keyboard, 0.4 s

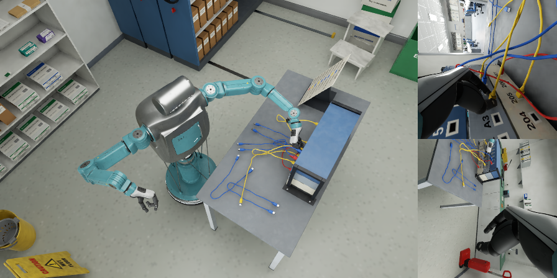R -393 1344 444, 9 82 -56, 99 -1 16, 15, tips 15 26 124, 15 68 126, 6 44 74. L 425 1591 875, 56 72 -41, 56 4 83, 2, tips 17 -34 124, 17 -57 125, 7 -45 63. Base. Camera 2526, -7 85 52, 100 9 0

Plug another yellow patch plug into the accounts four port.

R> x1 L> d2 s4 q1 x2
